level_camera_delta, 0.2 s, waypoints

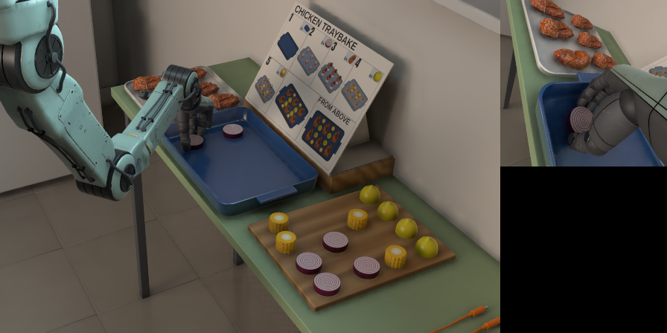R -128 1026 1632, 0 100 0, 28 0 96, 49, tips 20 22 148, 30 88 150, 8 91 150, -14 52 67. Base. Camera 1900, 1 56 83, 100 -2 0

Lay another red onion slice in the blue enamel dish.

R500501500500500500502t500499500i500501500m500501500r500500500
